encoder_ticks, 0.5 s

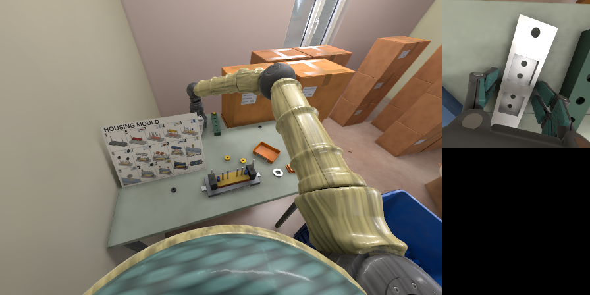R joints 103 13 53 63 119 68 -128, 942 -55 22, -1 0 -100, -22 -98 0, 76. Torso joints 575. Base. Head -13 46. Camera 129 -19 625, 68 -16 -72, -23 -97 0
3225,2200,2647,2763,3406,2820,587,76,575,0,0,2048,1899,2571

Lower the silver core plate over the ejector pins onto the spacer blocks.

3225,2200,2648,2763,3406,2820,586,47,575,0,0,2048,1899,2571
